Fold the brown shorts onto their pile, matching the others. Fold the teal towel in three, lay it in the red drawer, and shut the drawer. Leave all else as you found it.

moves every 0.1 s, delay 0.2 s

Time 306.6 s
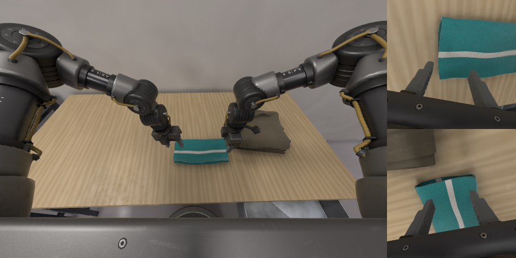C552 R538634327499600499503500400060e590530321 L477633325523597502595478478060e409532322 E500552

R499503501500500498500 L502504501504518500500e504500501
R499503502500500498500 L502504502505518500500e504497500
R498503501500500498500 L502503502505518500500
R498503501500500497500 L502503501504518500500
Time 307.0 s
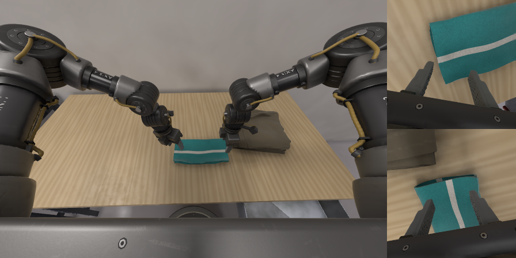C552 R538635328502600499503499400060e586531322 L478635325523597502585481451060e411531322 E500552

R498503502 L502503501504518499500
R498504501500500498500 L501505501504518499500
R498503501501500498500 L501504502505518500500
R499503501501500498500 L502504502505518500500
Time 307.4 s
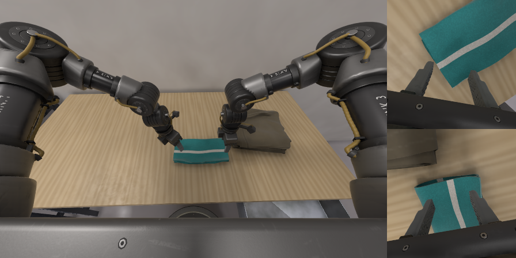C552 R537636328506600499503499400060e583532323 L479636326524597502568484429060e412532322 E500552

R499504501500500498500 L503503501504518500500
R498504501500500498500 L502504501504518500500
R498503501500500498500 L502504501505518500500e499506501
R498503501500500498500 L502504501505518500500e496509501
